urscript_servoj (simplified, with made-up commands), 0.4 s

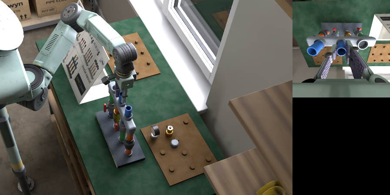R joints -42 114 62 114 56 103 99, 563 -147 1046, 0 0 -100, 2 100 0, 24. Torso joints 611. Base. Camera 121 -1113 2431, 30 53 -79, 91 -40 8
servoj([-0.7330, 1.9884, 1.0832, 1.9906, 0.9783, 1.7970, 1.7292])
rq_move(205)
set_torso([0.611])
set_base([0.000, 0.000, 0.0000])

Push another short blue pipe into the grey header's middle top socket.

servoj([-0.7341, 1.9896, 1.0800, 1.9907, 0.9770, 1.7985, 1.7285])
rq_move(174)
set_base([0.000, 0.000, 0.0001])
